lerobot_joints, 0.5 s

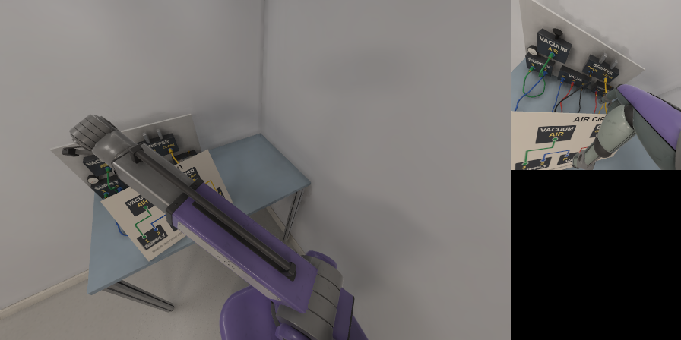R joints -39 114 126 -21 -93 48, 564 362 332, -12 8 -99, 97 -20 -13, 65, tips 15 -10 122, 16 103 119, 6 37 86, -9 32 79, -18 33 71. Torso joints 634. Base. Camera 31 143 775, 65 -26 -72, -37 -93 0
{"j1.pos": -39.5, "j2.pos": 114.4, "j3.pos": 126.4, "j4.pos": -20.7, "j5.pos": -92.7, "j6.pos": 47.6, "grip.pos": 70, "thumb_x.pos": 15.0, "thumb_y.pos": -10.3, "thumb_z.pos": 122.1, "index_x.pos": 15.5, "index_y.pos": 103.1, "index_z.pos": 118.6, "middle_x.pos": 6.3, "middle_y.pos": 36.5, "middle_z.pos": 86.5, "ring_x.pos": -8.6, "ring_y.pos": 31.6, "ring_z.pos": 78.7, "little_x.pos": -18.2, "little_y.pos": 32.5, "little_z.pos": 70.7, "t1.pos": 634.0, "forward.pos": 0.0, "left.pos": 0.0, "turn_left.pos": 0.0}

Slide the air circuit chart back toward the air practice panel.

{"j1.pos": -45.5, "j2.pos": 110.7, "j3.pos": 79.7, "j4.pos": -31.3, "j5.pos": -97.2, "j6.pos": 73.6, "grip.pos": 70, "thumb_x.pos": 14.7, "thumb_y.pos": -10.4, "thumb_z.pos": 122.1, "index_x.pos": 15.0, "index_y.pos": 102.8, "index_z.pos": 118.2, "middle_x.pos": 6.3, "middle_y.pos": 36.6, "middle_z.pos": 86.4, "ring_x.pos": -8.6, "ring_y.pos": 31.3, "ring_z.pos": 77.9, "little_x.pos": -18.0, "little_y.pos": 32.7, "little_z.pos": 71.1, "t1.pos": 633.9, "forward.pos": 0.0, "left.pos": 0.1, "turn_left.pos": 0.0}
